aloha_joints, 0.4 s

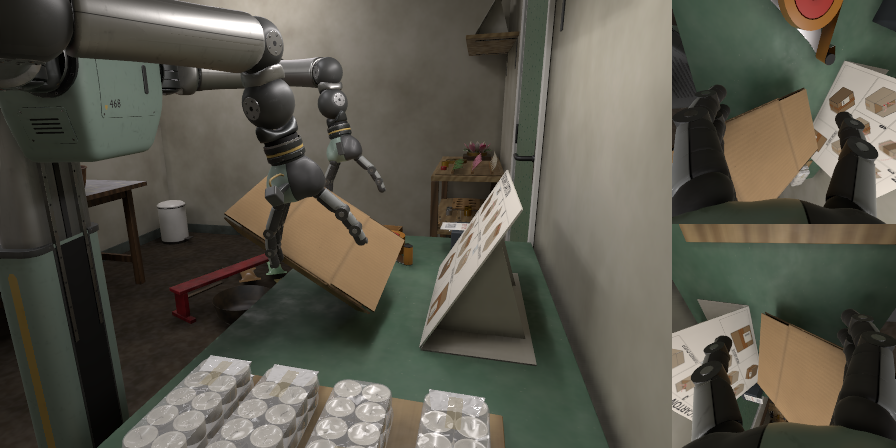R joints 91 50 -93 111 -75 -10 -26, 553 -217 208, 25 10 -96, -97 9 -24, 126, tips 0 -73 145, 23 71 147, 0 71 147, -23 84 143. L joints 91 50 -94 103 -72 -6 -41, 578 231 206, 23 -13 -96, 97 -5 23, 126, tips 0 72 145, 23 -71 147, 0 -71 147, -23 -80 144. Torso joints 785. Base. Camera 671 -892 427, -12 96 -26, 99 12 -3
[1.597, 0.875, -1.648, 1.804, -1.263, -0.101, -0.717, 1.00, 0.000, 0.072, 0.145, 0.023, -0.071, 0.147, 0.000, -0.071, 0.147, -0.023, -0.080, 0.144, 1.585, 0.878, -1.622, 1.930, -1.312, -0.178, -0.461, 1.00, 0.000, -0.073, 0.145, 0.023, 0.071, 0.147, 0.000, 0.071, 0.147, -0.023, 0.084, 0.143, 0.785, 0.000, 0.000, 0.000]

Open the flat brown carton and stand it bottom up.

[1.737, 0.764, -1.760, 1.598, -1.294, 0.169, -0.755, 1.00, 0.000, 0.073, 0.145, 0.023, -0.070, 0.147, 0.000, -0.071, 0.147, -0.023, -0.070, 0.148, 1.763, 0.805, -1.777, 1.719, -1.277, 0.141, -0.569, 1.00, 0.000, -0.073, 0.145, 0.023, 0.071, 0.147, 0.000, 0.071, 0.147, -0.023, 0.075, 0.146, 0.784, 0.000, 0.000, 0.000]
